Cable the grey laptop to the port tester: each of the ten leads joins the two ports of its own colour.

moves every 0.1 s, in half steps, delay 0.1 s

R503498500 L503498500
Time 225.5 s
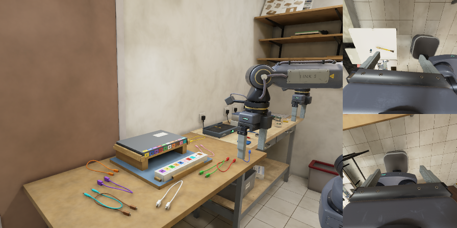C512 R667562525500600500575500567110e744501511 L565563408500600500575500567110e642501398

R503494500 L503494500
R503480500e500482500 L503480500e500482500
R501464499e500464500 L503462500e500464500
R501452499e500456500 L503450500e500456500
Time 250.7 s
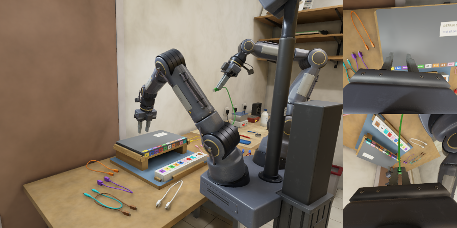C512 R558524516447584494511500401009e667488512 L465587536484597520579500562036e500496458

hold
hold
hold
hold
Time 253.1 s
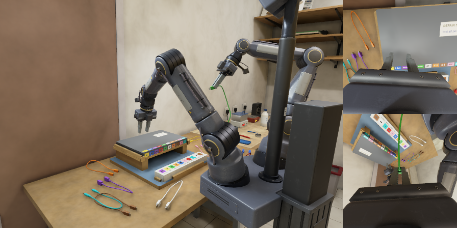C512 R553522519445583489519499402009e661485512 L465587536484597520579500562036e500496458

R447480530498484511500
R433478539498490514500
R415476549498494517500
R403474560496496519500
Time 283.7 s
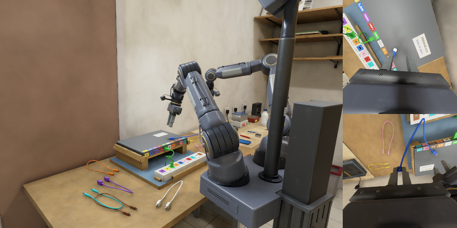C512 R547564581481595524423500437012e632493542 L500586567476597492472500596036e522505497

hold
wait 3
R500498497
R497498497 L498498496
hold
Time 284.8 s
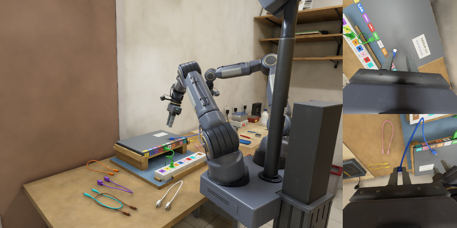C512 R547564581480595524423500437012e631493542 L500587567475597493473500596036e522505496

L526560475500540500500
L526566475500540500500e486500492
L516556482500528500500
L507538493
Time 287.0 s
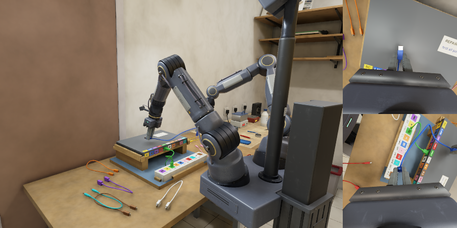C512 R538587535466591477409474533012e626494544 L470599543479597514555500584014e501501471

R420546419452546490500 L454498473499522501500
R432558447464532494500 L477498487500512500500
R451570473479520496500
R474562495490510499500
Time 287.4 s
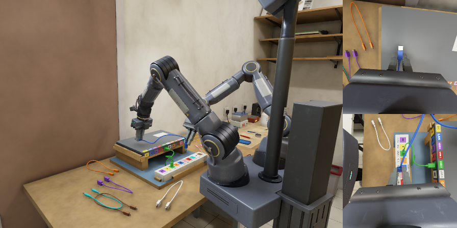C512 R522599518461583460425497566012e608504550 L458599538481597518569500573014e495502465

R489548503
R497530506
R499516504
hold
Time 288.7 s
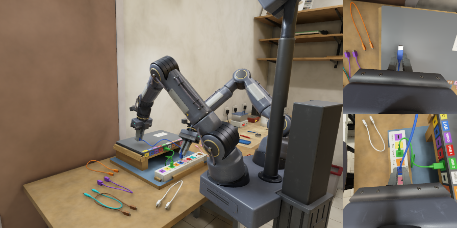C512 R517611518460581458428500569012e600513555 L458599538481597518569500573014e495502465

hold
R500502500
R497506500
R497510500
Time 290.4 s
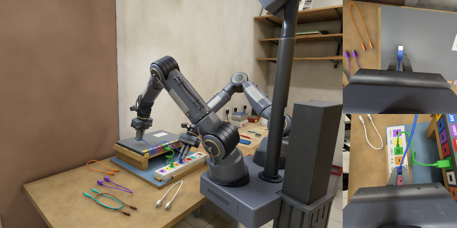C512 R517617519459580457428500569012e598518558 L459599538481597518569500573014e495502465

hold
hold
R504510501501500499500
R504502498500500500512
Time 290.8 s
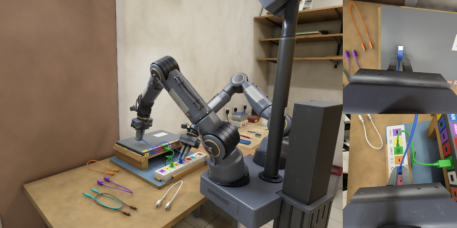C512 R517618519459580457427500569012e598518558 L459599538481597518569500573014e495502465

R504500498
L504496498
hold
L507496496
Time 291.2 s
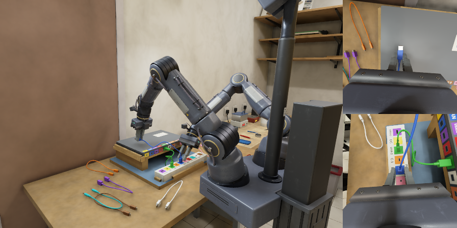C512 R517618519459580457427500569024e598518558 L459599538481597517569500573014e495502465

L521498481501500501500e504490484
R504492501 L538498465e513480471
R510464507 L555496450501500501500
R519432518503500500500 L566496441501500501500
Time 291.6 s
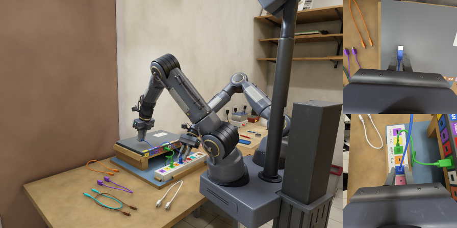C512 R517617519459580457427500569024e598518558 L463599534481596518569500573014e497500461

R531406537508498497500 L571496435
R541400552518494492500 L569498438501500501500
R553410575532490486500 L567502440
R562426591543488480511 L562508443501500501500
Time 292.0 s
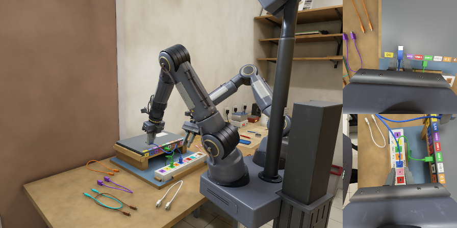C512 R523599526462584462426497567024e610505552 L477599521480596520569500573014e506492451

R568438602550486479500 L543528460
R569444611554484477500 L522548479
R569462619557482477500 L507550496
R569480631560478477500 L500540503
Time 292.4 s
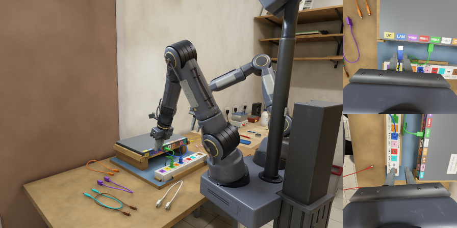C512 R538585548478597491418487556034e619493540 L486604512479596520569500573014e509490449

R567500631562476478500 L497522503
R564512634563472480500 L499510501500500503500
R554524633564466481500
R545534627563462480500
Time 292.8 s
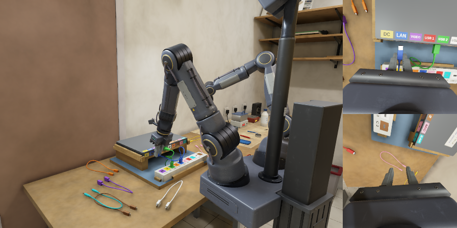C512 R552584576492594533408480533035e622490535 L486611512479596520569500573014e507491454

R530542602555464483500e455508501
R518544574542468487500e445512500
R513548562535470489500e444522510
R509564549529470489500e443538532
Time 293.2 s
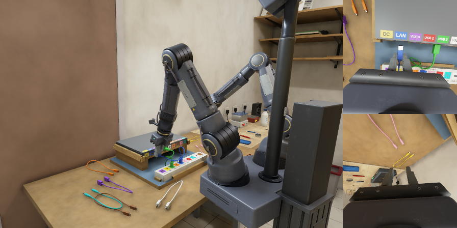C512 R559592599490575565401486501035e614492536 L486611512478596520569500573014e507491455

R504586539527472489500e451558561
R501596528522474491500e463574578 L501500499
R498586520517478494500
R499566513510482495500
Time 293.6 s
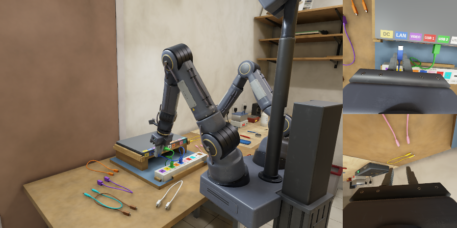C512 R560608609481563576402496479035e604503547 L486611512478596520569500573014e507491455

R500542506506490497500
R501522501504494498500
hold
hold
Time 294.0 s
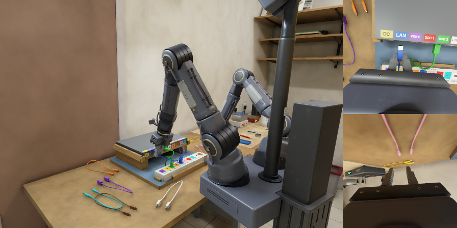C512 R560619611476559577405500470035e602512555 L486611512478596520569500573014e507491455

hold
hold
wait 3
R500516508500496500490 L494500503
R496534519500492500500 L488502507
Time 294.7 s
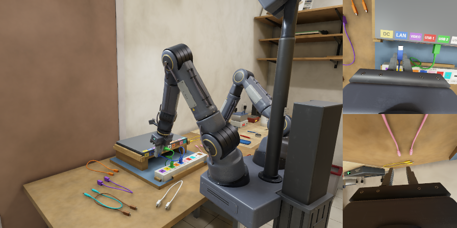C512 R560619611475559577405500469035e602512555 L486611512478596520569500573014e507491455

R495548520500490500500 L486502512
R496550516500492500500 L486498512
R499540507500494500500 L490498507
R499528501
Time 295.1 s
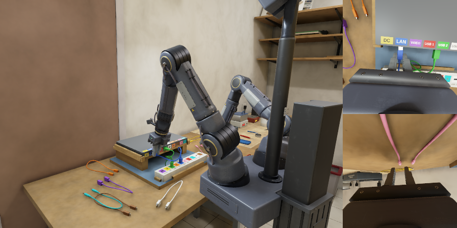C512 R559630615471559575407500463025e601520561 L483611515478596520569500573014e505493456

R500514500
R501508499 L499500501
hold
hold
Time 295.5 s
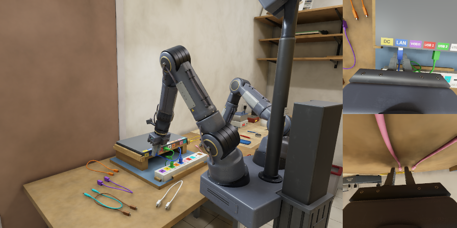C512 R559633615470559575407500463025e601524563 L482611515478596520569500573014e505493456

hold
R501498499500500500475
hold
hold
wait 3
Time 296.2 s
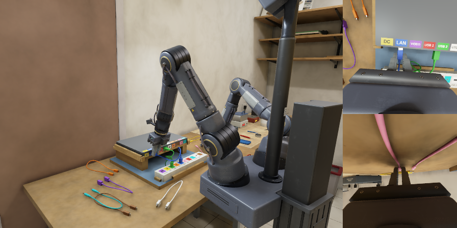C512 R559633615470559575407500463009e601524563 L482611515478596520569500573014e505493456

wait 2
L496498504
L492498506
L488498510
R500500500 L485498513
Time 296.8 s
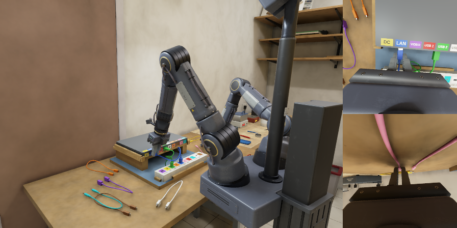C512 R559633615470559575407500463009e601524563 L482611515479596519569501573014e505493456

L482498516
L481498518
L481498518
hold
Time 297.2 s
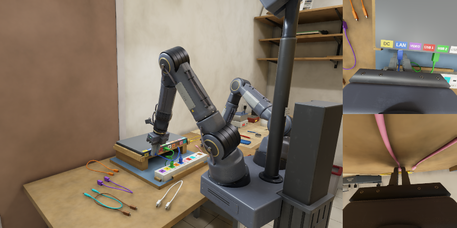C512 R559633615470559575407500463009e601524563 L481611516480596518568501573014e504494457

hold
L481498518
L478498521
L472496524
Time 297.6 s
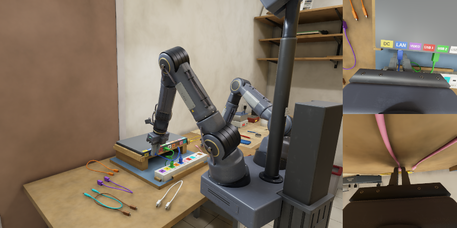C512 R559633615470559575407500463009e601524563 L481611516480596518568500573014e503494457

L471496525
L472496524
hold
L474496525
hold
R497496503 L475496523
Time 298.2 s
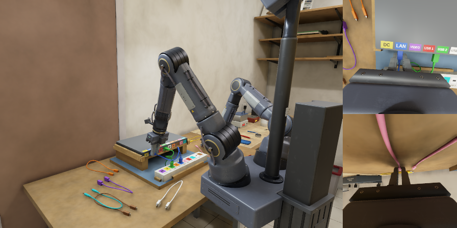C512 R559633615470559575407500463009e601524563 L481611516481597517569501573014e502495457

R496466502 L486498512503500503500
R496432502500498500500 L496498502501500501510
R492402500500494500500 L499498499500500500509
R489384500501492501500
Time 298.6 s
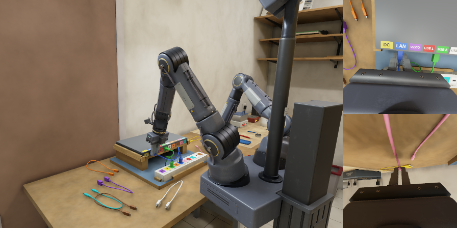C512 R558623616469559575408500462009e603518560 L481611516481597517569501573014e503494457

R483372501501488501500
R483374501501488501500
R484374502501488501500 L501500499
R483374501501486501500e529440425 L503494497
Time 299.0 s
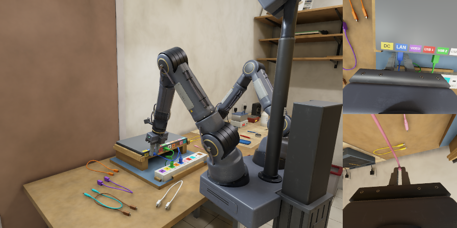C512 R555596616462558572411500454009e612500548 L480611516481597517569501573023e503494457

R483374501500486503500 L504474498
R483376501500488500500 L501450499500500500513
R482382502500488500500 L495430506500502500500
R476380499501486501500 L486424515500504500500
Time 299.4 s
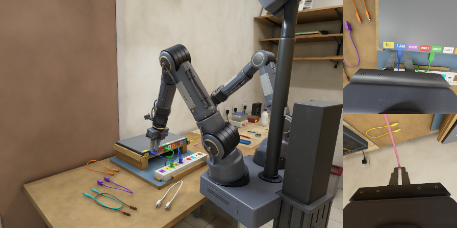C512 R551569617455558568416499445009e616488530 L481604516481597517569501573023e505492453

R470380497503486503500e465488429 L473434532500508500500
R460380496503486503500e473496450 L459448549500510500500e479512508
R449386493501486501500e473502467 L451460561500514500500
R437398488501484501500e471506481 L448472561501514499500
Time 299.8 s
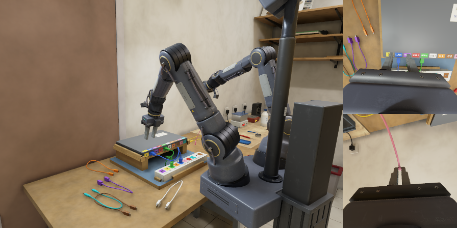C512 R543542616446556563423498436009e608485513 L473590525482597518573501568036e505492450

R426404483503484503500e467510491 L458480551503510500500
R417410480504484504500 L470486538501508501500
R410416470504482504500 L485490519
R407426462503482503500
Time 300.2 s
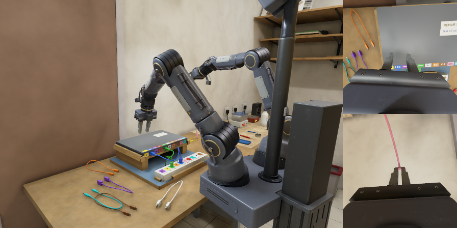C512 R525522613438554557432499427009e601487510 L465586536484597520578500562036e499497456

R406438451502482504500 L503498500
R405446438503482506500
R411460428504484504500
R418470418504484504500 L501498499
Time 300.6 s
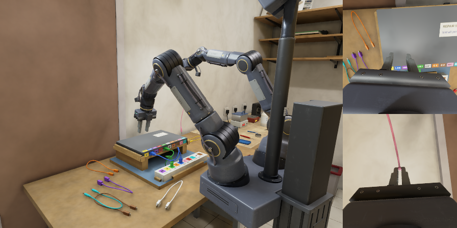C512 R504509601430551549442499419009e593491511 L464586536484597520578500562036e499497457

R431482416504486504500
R444492423502488504500
R453496434502490504500
R461498445503492503500
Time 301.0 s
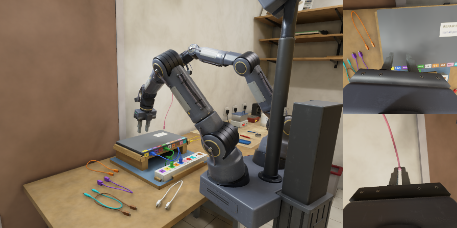C512 R488506584424549543450499413009e588493505 L464586536484597520578500562036e499497457

R472498454501494501500
R480498465501494501500
R486496476
R494498486
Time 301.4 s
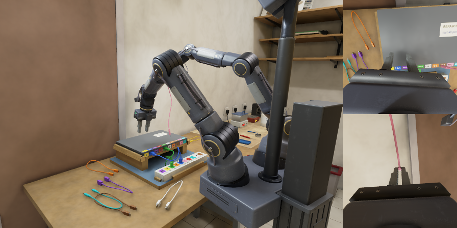C512 R481506575422547540454500411009e585494501 L464586536484597520578500562036e499497457

hold
R503498497
R504498498
hold
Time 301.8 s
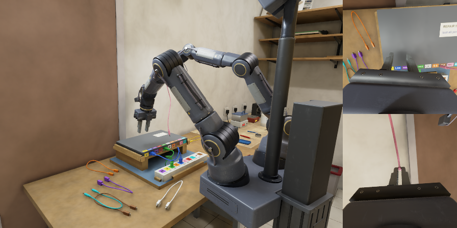C512 R480506574421547540455500411009e585495500 L464586536484597520578500562036e499497457

hold
hold
R506498500
L506496500
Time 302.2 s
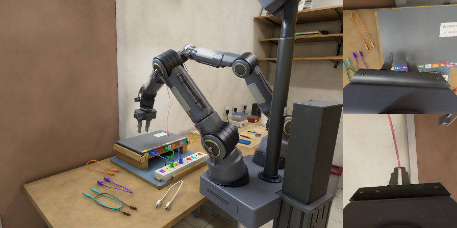C512 R480506574422547540455500411009e585495500 L464586536484597520578500562036e499497457

hold
hold
hold
hold
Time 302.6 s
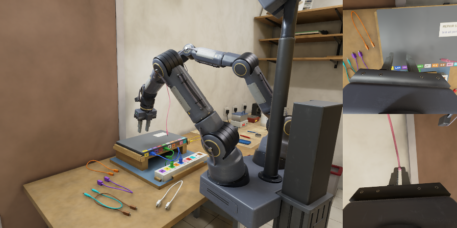C512 R480506574422547540455500411009e585495500 L465586536484597520578500562036e499497457

hold
hold
hold
hold
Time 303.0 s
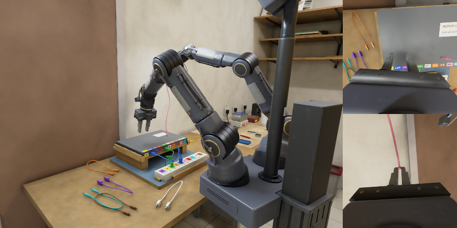C512 R480506574422547540455500411009e585495500 L465586536484597520578500562036e499497457

hold
hold
hold
hold
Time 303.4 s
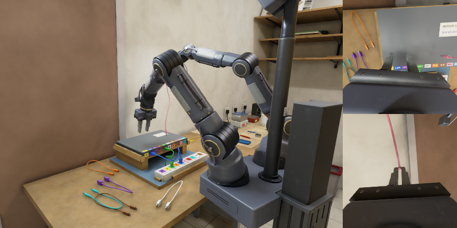C512 R480506574422547540455500411009e585495500 L465586536484597520578500562036e499497457

hold
hold
hold
R508500500
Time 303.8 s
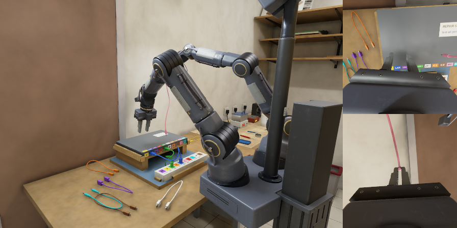C512 R480506574422547540455500411009e585495500 L465586536484597520578500562036e499497457

R535518503497500494500
R564540508494502489500
R590560513491504483500 L503498500
R602572514488504481500
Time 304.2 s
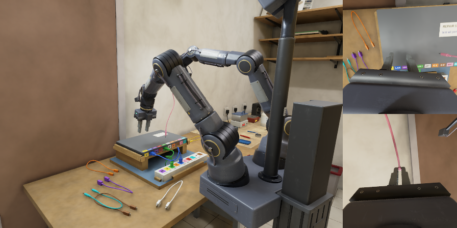C512 R490512575425553539454500411009e589492499 L465586536484597520578500562036e499497457

R608578513485504478500e551474501
R608582513485506475500e543480504 L506498503500498500500
R602588514485506475500 L523498519500480500500
R599592514485506472500 L544498538500460500500
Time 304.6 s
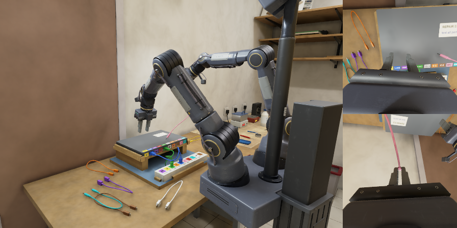C512 R512530578436568536450499413009e600486498 L465586537484597520577500564036e499497457

R597594514483506471500 L563498556499444501500
R592598513483506471500e480508503 L576498565500434500500
R588602511482508469500e465516505 L580498570501428501500
R584598510483508471500e465516517 L579498568501428501500
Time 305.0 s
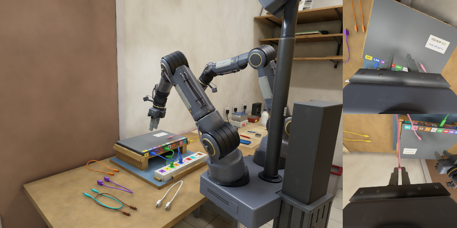C512 R533552581454584528446499416009e601486499 L479586550477597511542500591036e505497470

R570582508485506475500e472514521 L580498570500428500500
R553562505488504481500 L580498567500430500500
R533538503493502488500 L567500554500440500500
R520518499497502494500 L551500539500456500500
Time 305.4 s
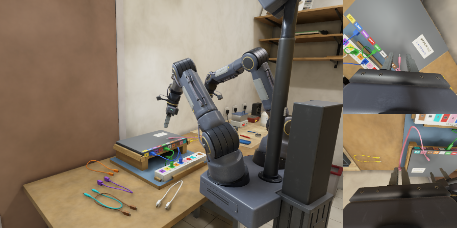C512 R546569583470593521443500418009e596489503 L496586564474597497490501600036e516502490

R508506497500500497500 L532498524503472500500
R503500497 L516498512503486500500
L507498504500494500500
hold
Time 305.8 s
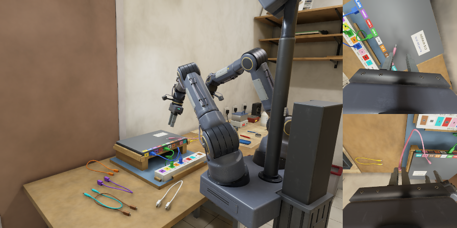C512 R548570583472594520442500418009e595489503 L502586569475597493472500596036e521507498

hold
L500500497
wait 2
R499498499 L500498497
L498500496
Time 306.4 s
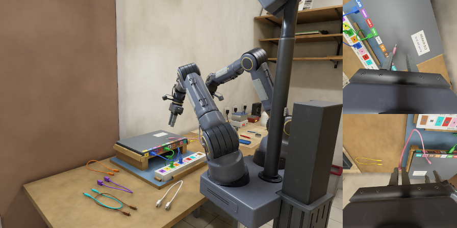C512 R548570583472594520442500418009e595489503 L502586569475597492471500596036e522507499

hold
hold
hold
L505520489500510500491
